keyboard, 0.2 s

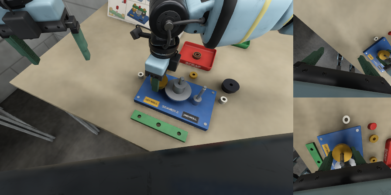R 41 343 263, 1 100 0, 42 0 91, 56. L -205 223 244, 0 100 0, 99 0 13, 110. Camera 408, 0 86 50, 100 0 0

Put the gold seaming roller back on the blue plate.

R> r1 x12
